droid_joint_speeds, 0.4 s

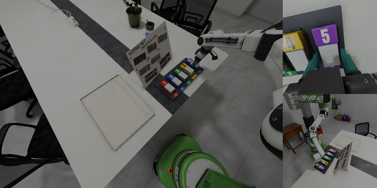R joints 86 76 -121 60 93 -58 -24, 602 -555 52, -1 0 -100, 1 -100 0, 56. Torso joints 509. Base. Head -42 65. Camera 487 154 657, 31 -28 -91, -67 -74 0

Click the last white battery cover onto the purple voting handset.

[0.28, 0.44, -0.01, 0.80, -0.01, -0.09, 0.41, 0.15, -0.001, 0.000, 0.000, 0.000, 0.00, 0.00]
